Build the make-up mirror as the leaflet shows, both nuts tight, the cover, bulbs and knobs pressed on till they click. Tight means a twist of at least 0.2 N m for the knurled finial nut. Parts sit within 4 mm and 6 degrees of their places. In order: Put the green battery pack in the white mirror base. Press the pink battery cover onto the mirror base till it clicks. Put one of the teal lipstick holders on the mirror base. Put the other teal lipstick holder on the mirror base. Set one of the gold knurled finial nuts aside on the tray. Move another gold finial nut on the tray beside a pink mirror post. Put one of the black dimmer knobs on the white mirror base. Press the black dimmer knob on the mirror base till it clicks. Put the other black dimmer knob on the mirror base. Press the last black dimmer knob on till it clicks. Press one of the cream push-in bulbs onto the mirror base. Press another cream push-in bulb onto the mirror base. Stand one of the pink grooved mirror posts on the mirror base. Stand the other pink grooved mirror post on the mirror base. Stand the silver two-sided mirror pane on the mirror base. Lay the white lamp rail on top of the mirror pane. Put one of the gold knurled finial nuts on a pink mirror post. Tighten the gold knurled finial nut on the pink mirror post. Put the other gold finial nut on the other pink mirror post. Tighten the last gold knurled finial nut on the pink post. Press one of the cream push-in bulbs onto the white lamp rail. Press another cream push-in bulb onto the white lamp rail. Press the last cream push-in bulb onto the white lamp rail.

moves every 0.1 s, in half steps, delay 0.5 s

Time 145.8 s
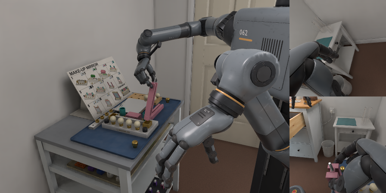C522 R506582481545582464438498421013t516526623i525567625m506545564r486542556e580525541 L519575340501600500596499527096t517513622i529394623m506393625r482393621e598593358

R500508500
R502510499
R505508501
R509502504
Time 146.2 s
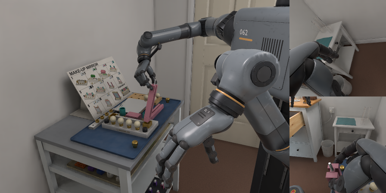C522 R506583481544583464439498421013t516526623i525567625m506545564r486542556e580525541 L519575339501600500596499527096t517513622i529394623m506393625r482393621e598593358

R511498503
R510500501
R500500500501500497500
R487498498502500492500
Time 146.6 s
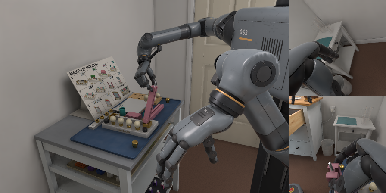C522 R506586481543583465440498420013t516526623i525567625m506545564r486542556e580525541 L519575339501600500596499527096t517513622i529394623m506393625r482393621e598593358

R474500495503500485500
R464502494503502477500e426466493
R462502495505502476500e423464487
R465502495504502479500
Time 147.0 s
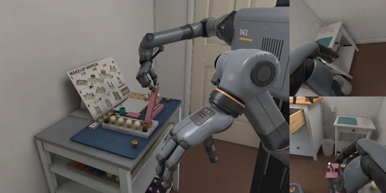C522 R508586482543583465440498420013t516526623i525567625m506545564r486542556e582526541 L519575340501600500596499527096t517513622i529394623m506393625r482393621e598593358

R475504496504502486500
R485506497503500494500t508531488
R493512500501500497500
R497514499
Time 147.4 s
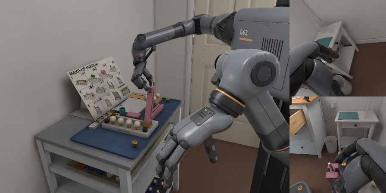C522 R501586481556576467440510421013t516526623i525567625m506545564r486542556e567520539 L519575340501600500596499527096t517513622i529394623m506393625r482393621e598593358

R497516499t508532488i498470487
R497514499
R499510498
R500506500
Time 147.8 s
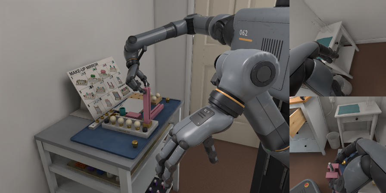C522 R497587480561573469441516421013t516526623i525567625m506545564r486542556e561521538 L519575339501600500596499527096t517513622i529394623m506393625r482393621e598593358

hold
hold
hold
Rt503517496i498484495
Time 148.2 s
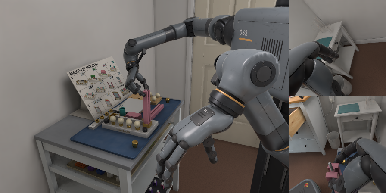C522 R497590480561572468441515421013t517526623i525567625m506545564r486542556e561524538 L519575339501600500596499527096t517513622i529394623m506393625r482393621e598593358

Rt499500500i500499500
R502500499t500499500i500501500
Rt500499500i500502500
R500500500t501499500i500502500
R500496500t501498500i500502500
R500486500t500494500i500506500m500499504r500499504
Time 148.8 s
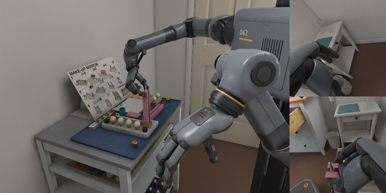C522 R497590480561572468441515421014t517525623i525567625m506545564r486542556e561525538 L519575339501600500596499527096t517513622i529394623m506393625r482393621e598593358

R500472500t500496500i501505500m500500506r500498506
R500452500i500502500m500500506r500497507e504462500
R503438501500502500500m500500506r500499506e513460502
R506432510504508502500m500499505r500500504e533486508
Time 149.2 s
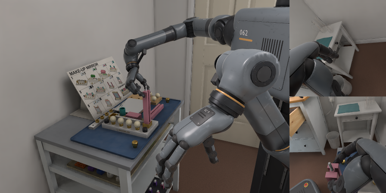C522 R497590480561572468441515421018t517523624i526569625m506545564r486542556e561524538 L519575340501600500596499527096t517513622i529394623m506393625r482393621e598593358

R512432521508516502500r500501503e558518515
R519450535511524503500m500500502
R523488554517536506500t500501500r500500501
R527524565523546507500t500502500i500498500e604538506
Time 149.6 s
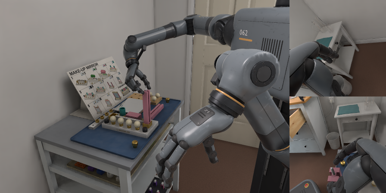C522 R497584480561573468440515421024t517519624i526574625m506544569r487540562e561520538 L519575340501600500596499527096t517513622i529394623m506393625r482393621e598593358

R528548567526548508500t500509499i499492499m500500499r500500499e605556496
R528564567526548508500t500503500i500497500m500500501r500500501e599572483
R527570565526548508500t499500500i500501500r500500501e597580471
R528572563526548508500m500500501r500500501e589580459
